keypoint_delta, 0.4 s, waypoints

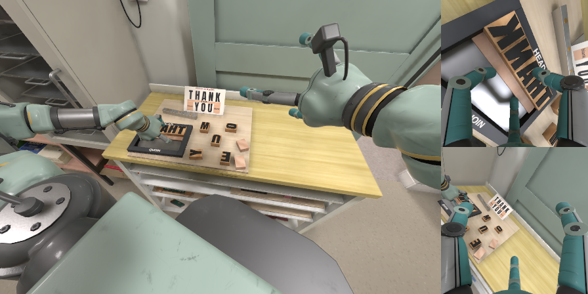R 125 167 301, -34 29 89, 93 0 36, 142, tips 0 -82 147, 71 41 147, -71 41 147. L -262 505 489, 7 86 51, 11 -52 85, 70, tips 0 42 146, 37 -22 147, -37 -22 146. Base. Camera 546, 0 77 64, 100 0 0

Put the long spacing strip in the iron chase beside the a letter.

R500500500 L500491501500500500500500500t500500500i500501500m500501500 B500500500
